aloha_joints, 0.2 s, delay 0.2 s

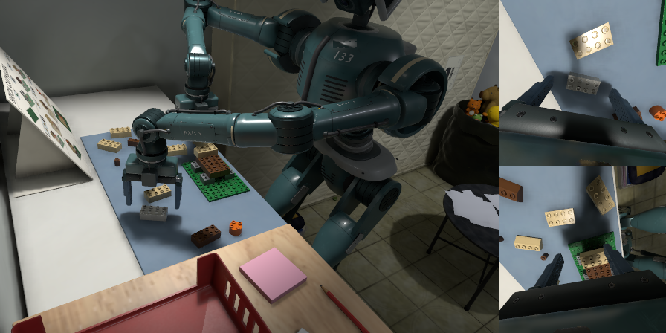R joints 101 54 -111 125 -92 76 -16, 365 -206 106, 0 -1 -100, -100 7 0, 75. L joints 85 -4 -102 47 94 -77 -70, 560 -23 54, 1 0 -100, -86 50 -1, 104. Torso joints 343. Base. Camera 795 682 659, -49 -68 -55, -85 52 11
[1.477, -0.062, -1.786, 0.816, 1.643, -1.347, -1.217, 0.95, 1.758, 0.947, -1.945, 2.174, -1.608, 1.333, -0.285, 0.69, 0.343, 0.000, 0.000, 0.000]

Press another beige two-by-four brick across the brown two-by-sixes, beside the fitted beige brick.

[1.477, -0.062, -1.787, 0.816, 1.642, -1.347, -1.217, 0.95, 1.673, 1.058, -1.987, 2.023, -1.676, 1.266, -0.432, 0.69, 0.343, 0.000, 0.000, 0.000]
